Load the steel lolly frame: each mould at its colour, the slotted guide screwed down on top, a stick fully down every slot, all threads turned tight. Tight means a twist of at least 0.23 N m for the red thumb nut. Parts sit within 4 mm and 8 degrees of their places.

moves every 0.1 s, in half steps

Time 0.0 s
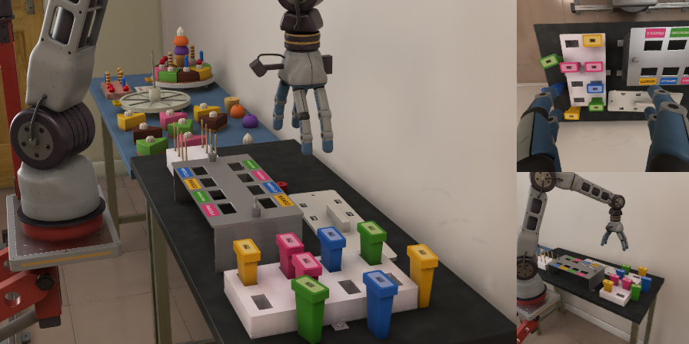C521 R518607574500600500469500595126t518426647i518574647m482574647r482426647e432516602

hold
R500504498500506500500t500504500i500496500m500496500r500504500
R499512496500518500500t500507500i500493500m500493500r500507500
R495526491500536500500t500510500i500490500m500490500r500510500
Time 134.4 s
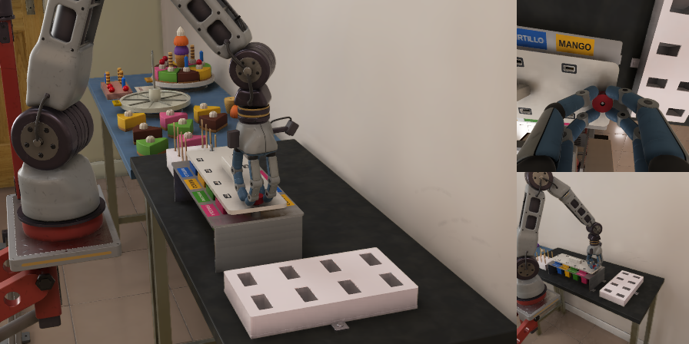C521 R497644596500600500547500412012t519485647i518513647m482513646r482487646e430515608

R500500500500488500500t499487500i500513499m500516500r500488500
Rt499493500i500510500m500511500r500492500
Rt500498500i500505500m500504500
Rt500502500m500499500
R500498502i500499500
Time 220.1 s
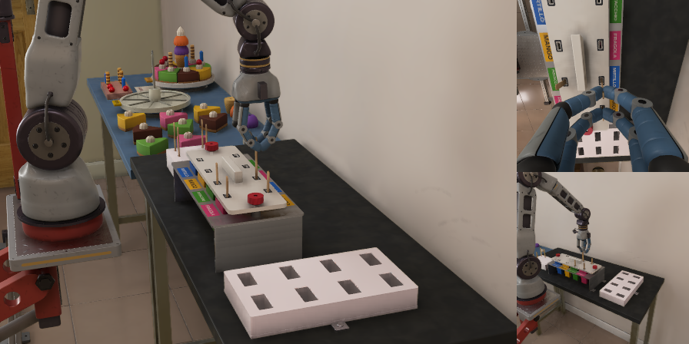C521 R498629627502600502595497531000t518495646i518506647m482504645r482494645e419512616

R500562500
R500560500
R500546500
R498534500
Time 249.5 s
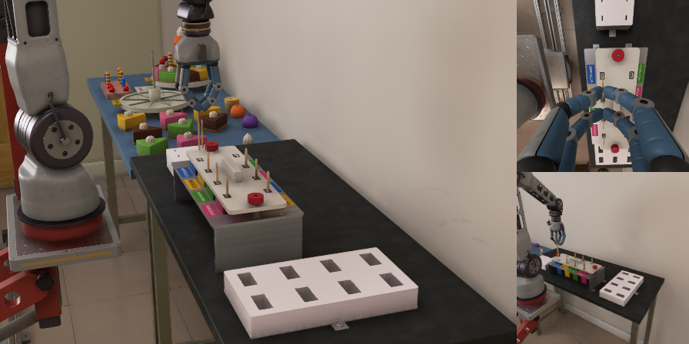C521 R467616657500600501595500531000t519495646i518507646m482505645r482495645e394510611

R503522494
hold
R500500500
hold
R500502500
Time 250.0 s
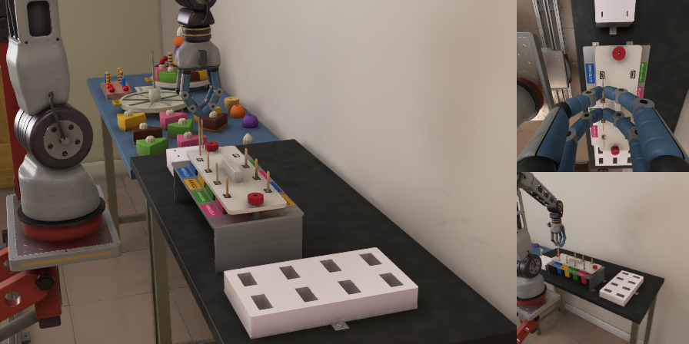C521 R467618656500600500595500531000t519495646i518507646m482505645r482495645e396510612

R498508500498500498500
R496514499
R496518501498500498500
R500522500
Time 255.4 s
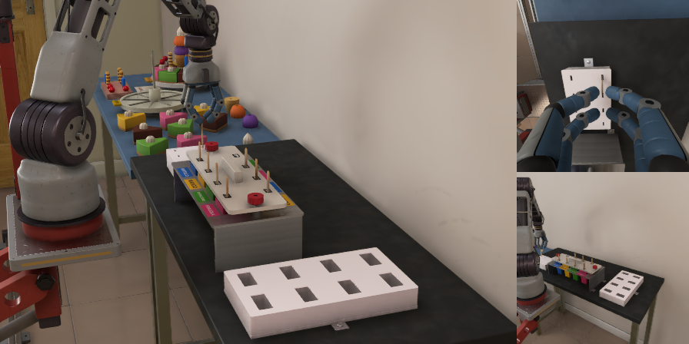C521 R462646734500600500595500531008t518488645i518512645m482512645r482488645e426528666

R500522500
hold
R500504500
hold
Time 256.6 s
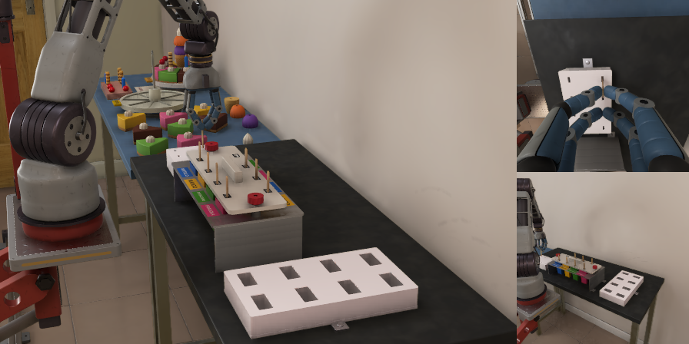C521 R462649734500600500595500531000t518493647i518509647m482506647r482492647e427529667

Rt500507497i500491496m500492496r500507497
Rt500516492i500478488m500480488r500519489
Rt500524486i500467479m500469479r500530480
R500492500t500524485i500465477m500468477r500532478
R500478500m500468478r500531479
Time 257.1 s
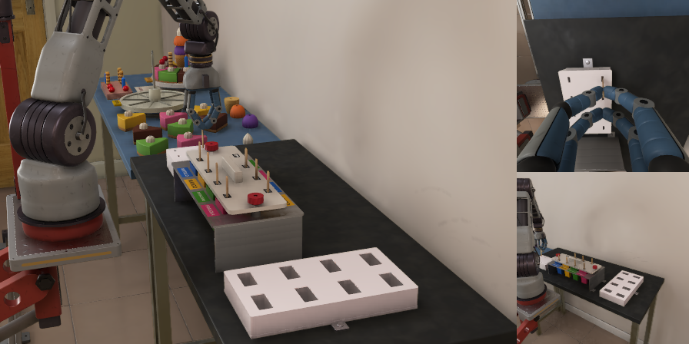C521 R462649734500600500595500531000t518495646i518507646m482504646r482494646e426529667

R500452500
R500424500
R500402498
R503390494
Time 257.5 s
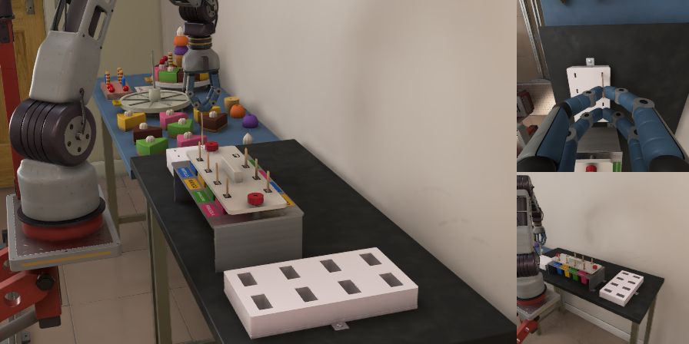C521 R462635734500600500595500531000t518495646i518507646m482504645r482494645e423525661

R507392479
R514398459
R521418436
R530444415
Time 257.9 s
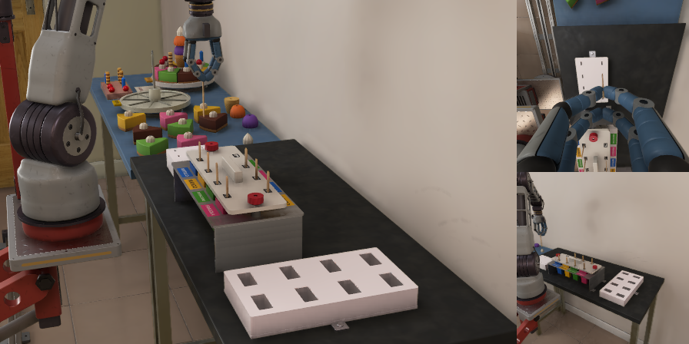C521 R464614727500600500595500531000t518495646i518507646m482504645r482494645e419519650

R536470400
R537488392
R537496390
R537500390
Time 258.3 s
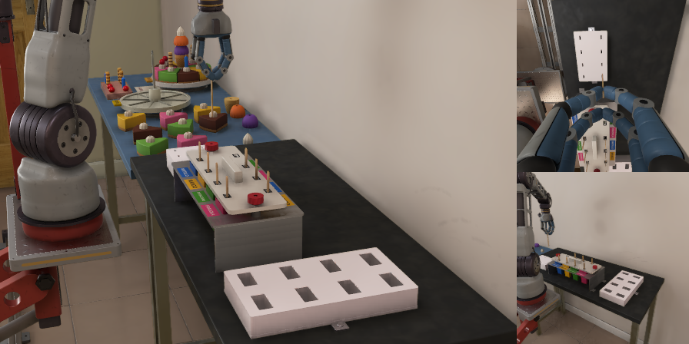C521 R472610706500600501595500531000t518495646i518507646m482504645r482494645e416514636

R537500390
R537500390
R539500390
R539502390
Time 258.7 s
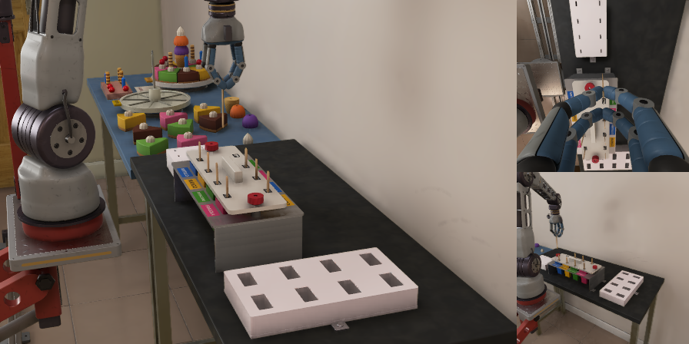C521 R480610683500600501595500531000t518495646i518507646m482504645r482494645e413512626

R536510398
R531522409498502500500
R521532434
R513536463
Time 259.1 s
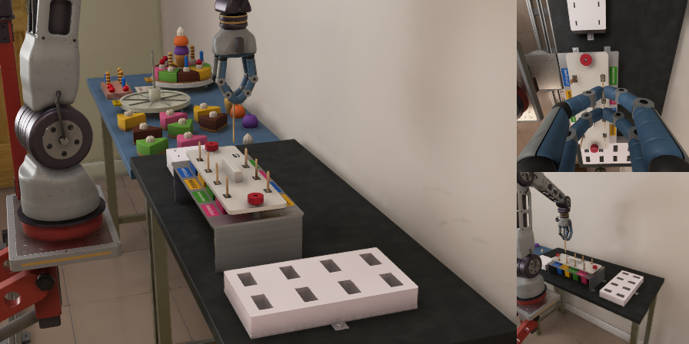C521 R486614665500600501595500530000t518495646i518507646m482504645r482494645e412511621

R506530487
hold
hold
hold
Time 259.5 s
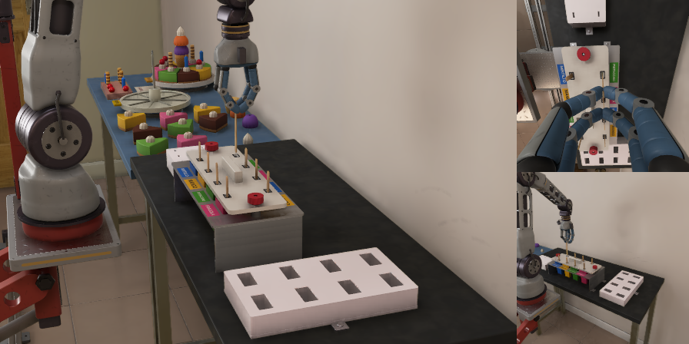C521 R487618663500600500595500530000t518495646i518507646m482504645r482494645e413511622

hold
R498506502498500498500
R498514502497500495500
R498520500497500495500
R500522500
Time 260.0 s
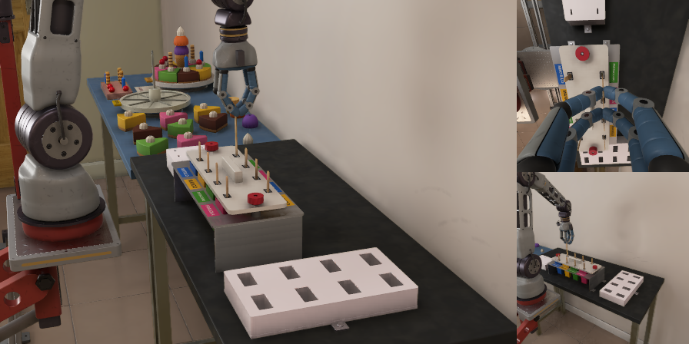C521 R487620663502600498595499530000t518495646i518507646m482504645r482494645e413512622

R500526500
R500532500
R500546500
R500558500
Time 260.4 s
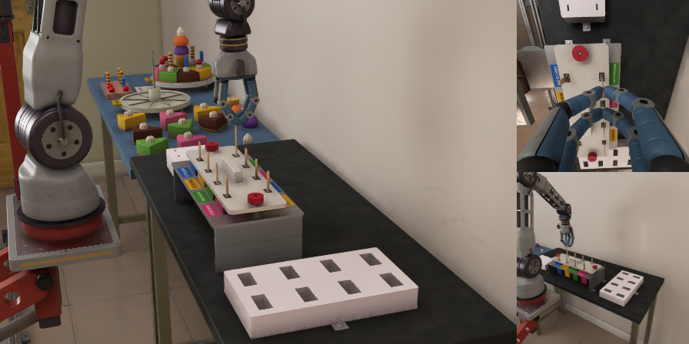C521 R487626663502600498595498530000t518496646i518507646m482504645r482494645e416512624

R498566500
R500564500
R500552500
R500536500
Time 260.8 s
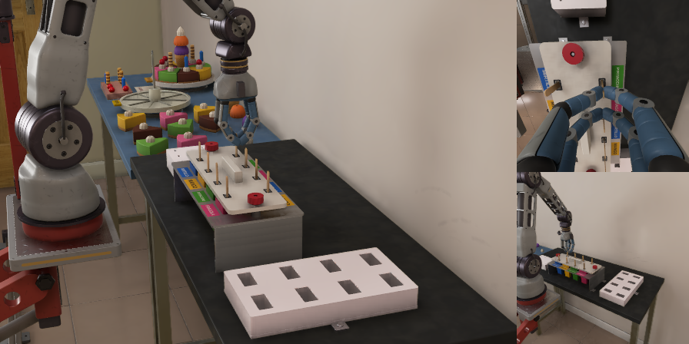C521 R487638663502600498595499530000t518496646i518507646m482504645r482494645e422514627

R498520498
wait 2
R500506500
Rt500517491i500473485m500475485r500524486
R500504500t500506497i500490496m500491496r500509496
R500504502t500499500i500500501m500500501r500500501
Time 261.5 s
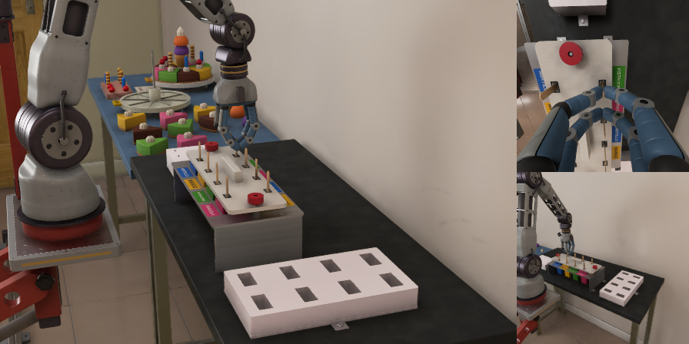C521 R487639663502600499595498530000t518495646i518507646m482505646r482494646e423514628

R500504500i500501500m500501500r500499500
hold
R500500498t500500499i500500499m500500499r500500499
Rt500497499i500502499m500502499r500498499
Rt500492500i500506500m500507500r500494500
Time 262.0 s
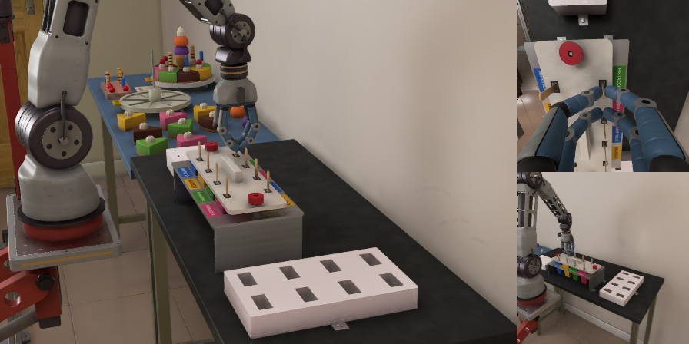C521 R486640663502600498595499530001t518493646i518510647m482507646r482492646e423514628

Rt500491500i500509499m500508500r500493500
Rt500493501i500506500m500507501
Ri500502500m500505500
R500496500
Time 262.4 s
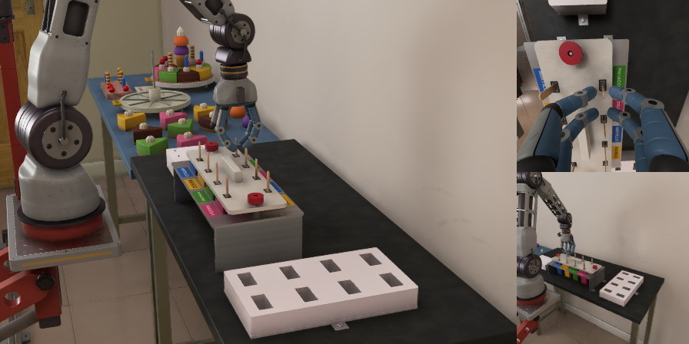C521 R486640663502600498595498530017t518484646i518517646m482514646r482485646e423514628

R500484500
R500468500
R496440499
R492416497t500498500i500502500m500503500r500497500
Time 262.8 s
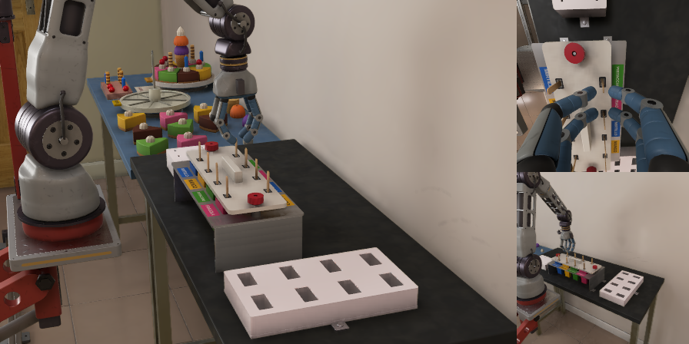C521 R486633663502600498595499530017t518484646i518516646m482516646r482485646e419513626

R487402492t500494500i500506500m500506500r500493500
R485408490t500491500i500509500m500509500r500490500
R485428492t500490500i500510500m500510500r500489500
R491454495
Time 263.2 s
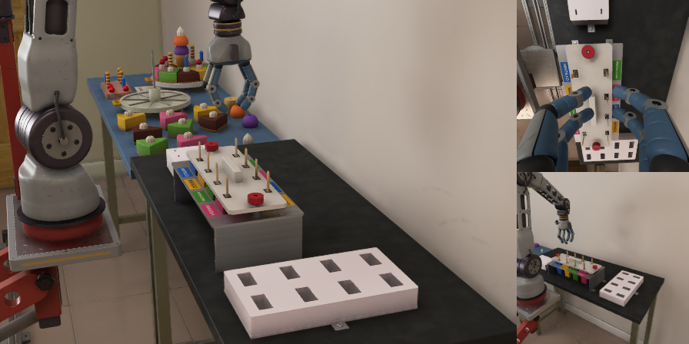C521 R484615661503600498595498530032t518475647i518523646m482524646r482476646e408511619

R494478497t500497500
Ri500502500
hold
hold
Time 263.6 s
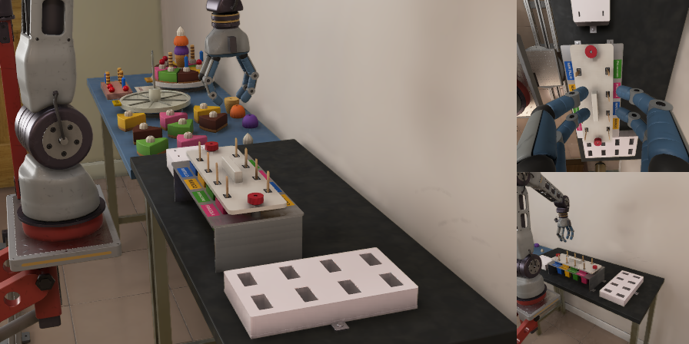C521 R483612661502600498595498530040t518472647i518528646m482528646r482472646e406510618

hold
hold
hold
hold
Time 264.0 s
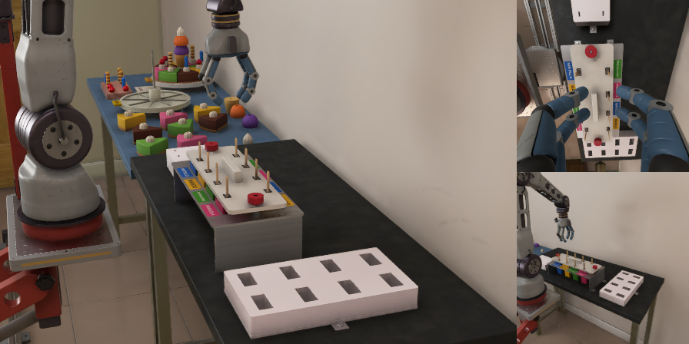C521 R483612661502600498595498530040t518472647i518528646m482528646r482472646e406511618

hold
hold
hold
hold
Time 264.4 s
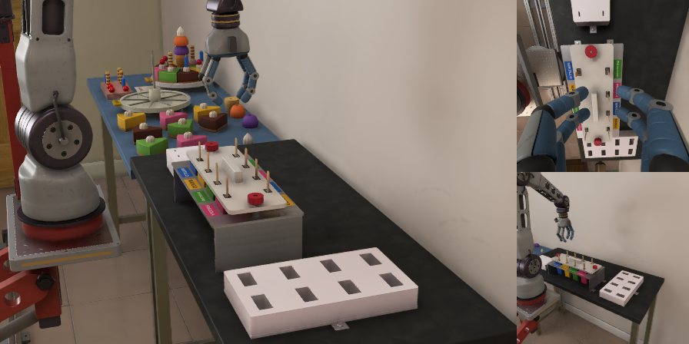C521 R483612661502600498595498530040t518472647i518528646m482528646r482472646e406511618

done
